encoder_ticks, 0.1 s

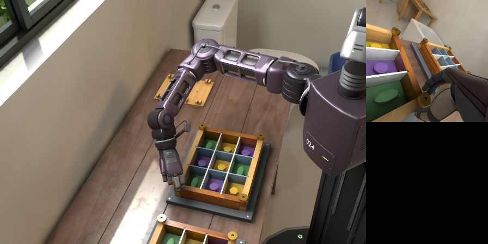R joints 89 67 -107 100 120 -49 -61, 447 -223 77, 0 1 -100, 21 98 1, 32, tips 12 17 105, 20 61 105, 5 61 105, -8 34 55, -18 33 50. Torso joints 654. Base. Camera 737 564 1076, -28 -69 -67, -89 44 -7
3065,2808,828,3188,3419,1488,1351,32,12,17,105,20,61,105,5,61,105,-8,34,55,-18,33,50,654,0,0,2048

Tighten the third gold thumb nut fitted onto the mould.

3063,2804,832,3181,3425,1477,1334,32,13,17,105,19,61,105,5,62,105,-8,34,54,-17,33,50,654,0,0,2048
